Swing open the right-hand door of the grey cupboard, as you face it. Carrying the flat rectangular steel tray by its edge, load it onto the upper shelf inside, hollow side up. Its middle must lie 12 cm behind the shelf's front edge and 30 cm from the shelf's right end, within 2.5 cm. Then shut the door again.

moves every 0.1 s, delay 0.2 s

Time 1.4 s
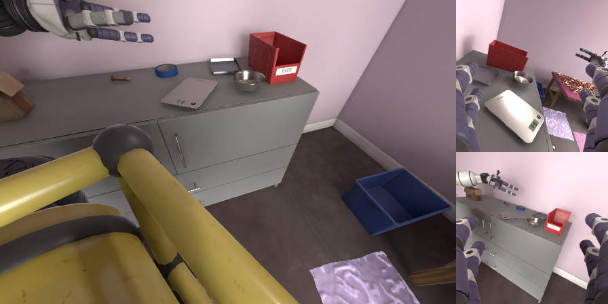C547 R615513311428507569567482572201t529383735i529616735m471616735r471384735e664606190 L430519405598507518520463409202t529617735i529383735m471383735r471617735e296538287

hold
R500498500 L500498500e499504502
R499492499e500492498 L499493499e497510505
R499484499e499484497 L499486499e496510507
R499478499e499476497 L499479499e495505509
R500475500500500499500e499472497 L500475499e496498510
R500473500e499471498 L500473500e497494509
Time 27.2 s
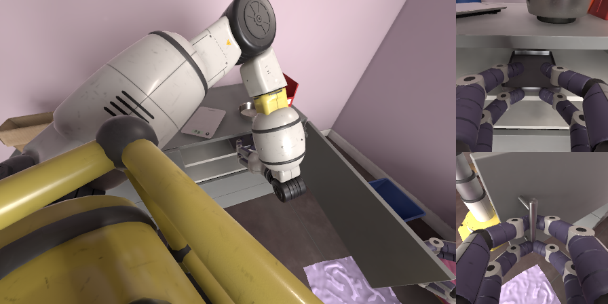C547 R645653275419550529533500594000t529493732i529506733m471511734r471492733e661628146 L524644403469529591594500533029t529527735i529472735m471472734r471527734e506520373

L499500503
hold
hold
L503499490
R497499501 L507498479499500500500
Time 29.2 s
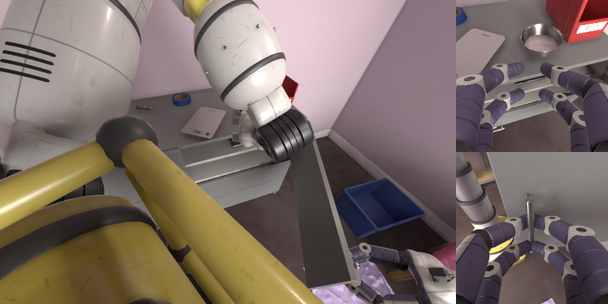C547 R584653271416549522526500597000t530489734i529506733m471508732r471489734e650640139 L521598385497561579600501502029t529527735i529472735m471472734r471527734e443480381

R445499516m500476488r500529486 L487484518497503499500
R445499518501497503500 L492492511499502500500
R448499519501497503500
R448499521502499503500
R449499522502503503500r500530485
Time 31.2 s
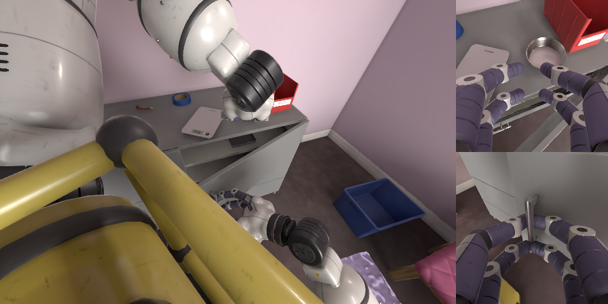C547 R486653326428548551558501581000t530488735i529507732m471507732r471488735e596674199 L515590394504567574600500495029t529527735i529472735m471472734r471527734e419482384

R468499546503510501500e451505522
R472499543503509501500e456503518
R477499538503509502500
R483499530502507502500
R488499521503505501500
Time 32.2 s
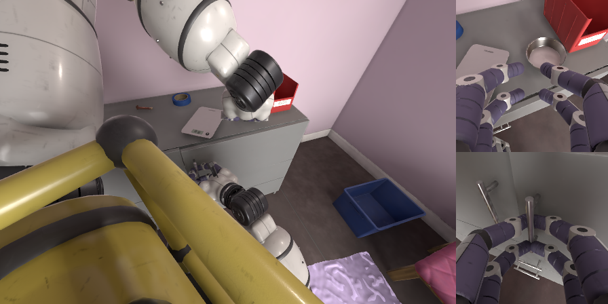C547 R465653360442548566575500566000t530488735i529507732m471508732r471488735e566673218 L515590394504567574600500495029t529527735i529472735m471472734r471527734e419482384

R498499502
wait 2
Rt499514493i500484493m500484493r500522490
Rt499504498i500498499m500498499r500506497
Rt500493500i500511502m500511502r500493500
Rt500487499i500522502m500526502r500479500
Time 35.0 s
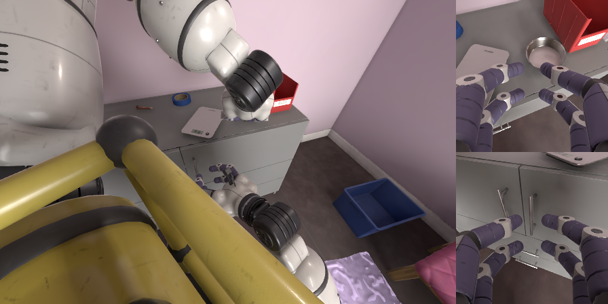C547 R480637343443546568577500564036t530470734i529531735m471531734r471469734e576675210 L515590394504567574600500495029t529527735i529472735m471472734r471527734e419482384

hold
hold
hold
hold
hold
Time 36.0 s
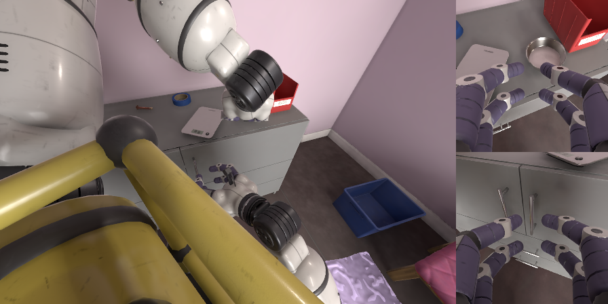C547 R480638343443546568576500565036t530470734i529531735m471531734r471469734e576675210 L515590394504567574600500495029t529527735i529472735m471472734r471527734e419482384

done
